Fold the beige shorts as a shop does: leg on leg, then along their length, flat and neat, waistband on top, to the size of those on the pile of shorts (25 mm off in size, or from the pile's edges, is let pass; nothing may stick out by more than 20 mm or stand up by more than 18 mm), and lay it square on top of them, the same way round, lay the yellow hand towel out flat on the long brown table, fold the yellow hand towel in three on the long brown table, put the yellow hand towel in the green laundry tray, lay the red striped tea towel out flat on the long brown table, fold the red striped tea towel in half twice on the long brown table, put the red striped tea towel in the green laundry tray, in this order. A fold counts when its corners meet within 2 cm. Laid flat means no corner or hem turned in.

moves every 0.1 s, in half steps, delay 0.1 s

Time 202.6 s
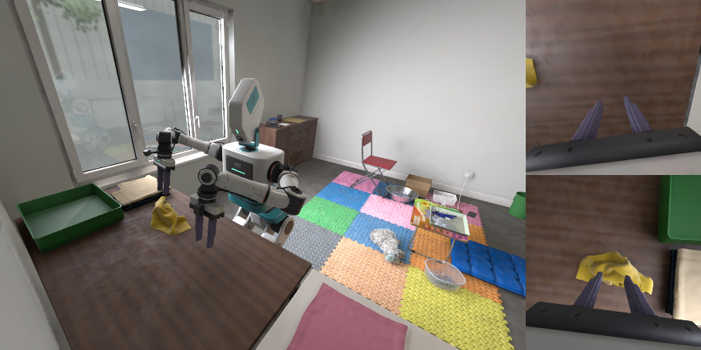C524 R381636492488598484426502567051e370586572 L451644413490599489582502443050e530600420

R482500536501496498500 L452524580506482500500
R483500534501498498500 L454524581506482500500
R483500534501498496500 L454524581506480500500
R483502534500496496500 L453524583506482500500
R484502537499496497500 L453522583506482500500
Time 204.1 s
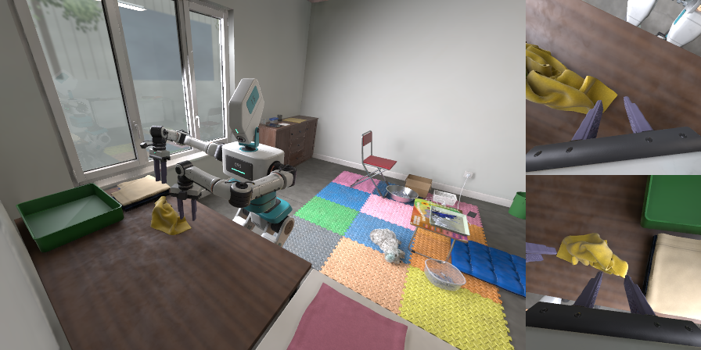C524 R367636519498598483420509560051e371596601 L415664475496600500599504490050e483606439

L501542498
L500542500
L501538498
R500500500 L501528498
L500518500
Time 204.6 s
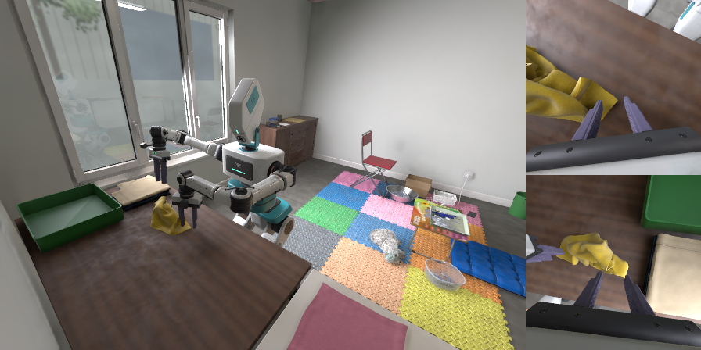C524 R367636519498599483420508560051e371596600 L415675475495600500599505490050e483612438

L499514502
L500512500
L500512500
L500512500
hold
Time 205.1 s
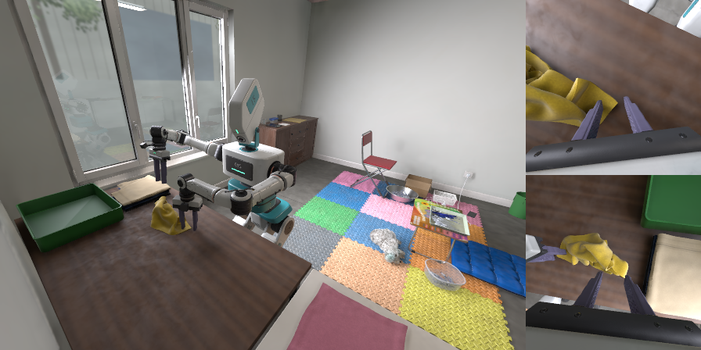C524 R367636519498598483420508560051e371596600 L415679475495600500599505490050e484614438

hold
L496510499500500500497
L494508500501500503500
L489508500
L487508501
L487508501500500504497
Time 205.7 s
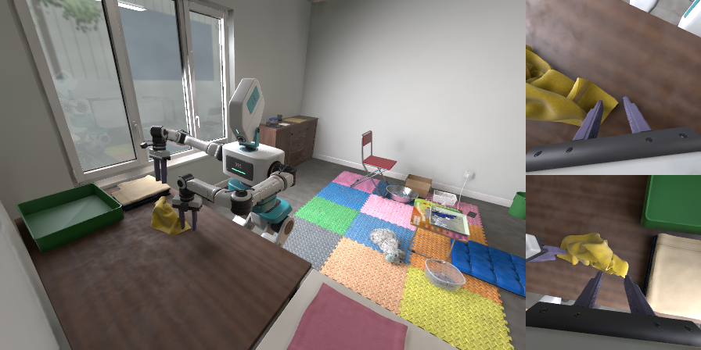C524 R368636519497598483420508560051e371596600 L414679475494600501599506490047e484615438

L487508501
L485508501500500504497
L483508500500500504500
L485506501500500506497
L485506501502498507500
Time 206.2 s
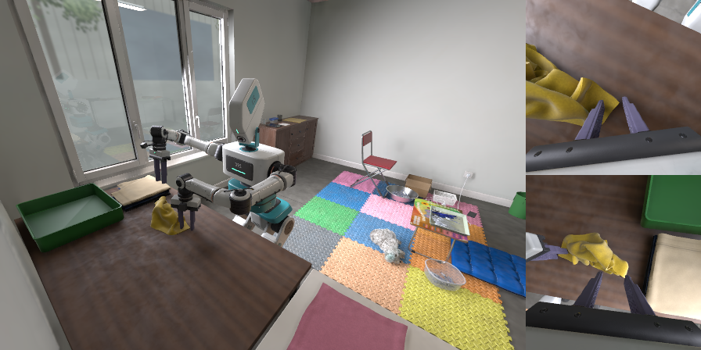C524 R368636519497598483420508560051e371596600 L412679475493600501599507490040e483615439

L485506501502498507497
L485506501
L487506501500500506497
L487506501
L491508501500500504497
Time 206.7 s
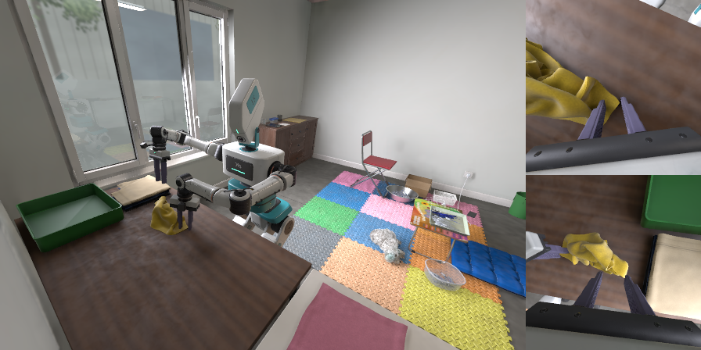C524 R368636519498598483420508560051e371596600 L410678475490599501599510490036e482615439

hold
L496508500501500503497
L496504500
L493488502500500504497
L496468500
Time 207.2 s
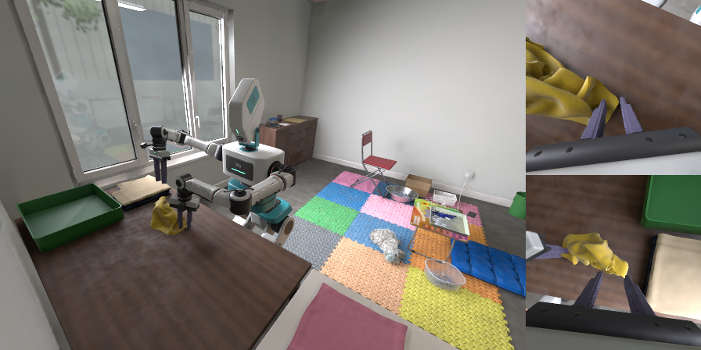C524 R367636519498599483420508560051e371596600 L409678475489599501599511490028e482615439

L500454500499500502497
L500454500500500500500
L500472500500500500497
L500492500500500500500
L502500501500500500497
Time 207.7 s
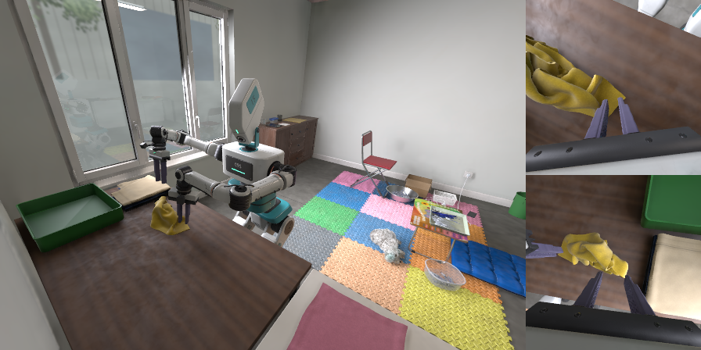C524 R367636519498599483420508560051e371596600 L409669475488599501599512490022e482610439

hold
L500500500500500500497
L500500500
L500500500500500500497
hold
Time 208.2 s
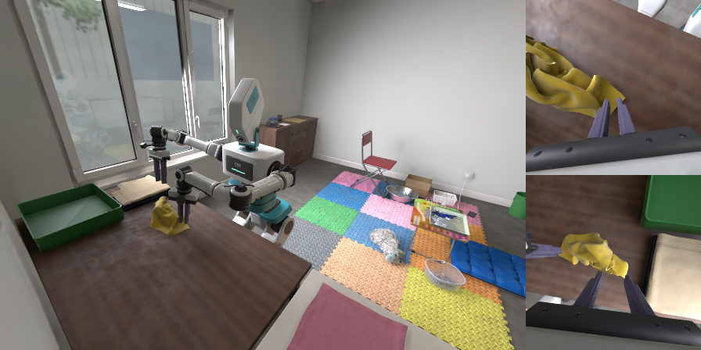C524 R367636519498599483420508560051e371596600 L409669475488599501599512490013e483610439

L500500500500500500497
hold
L500500500500500500497
hold
L500500500500500500523
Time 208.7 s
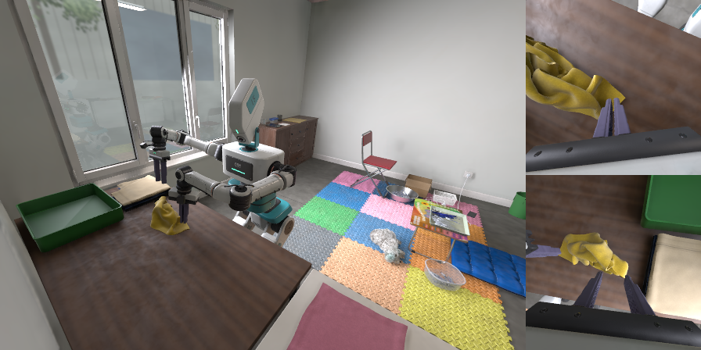C524 R367636519498599483420508560051e371596600 L409669475488599501599512490005e483610439

L503504499501500498500
L505510498500500496539
L507512498500500494500
L507512498500500494540
L507514498498500493523
L507514498498500493500
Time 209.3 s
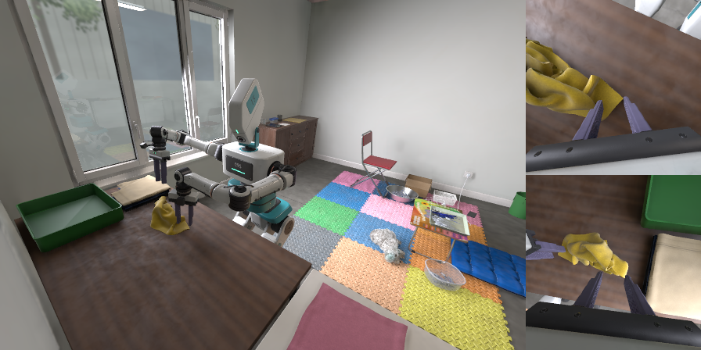C524 R367636519498599483420508560051e371596600 L410671475492600501599508490056e482611439

L505518498
L501526496
L501526498
L500520500
L500514500
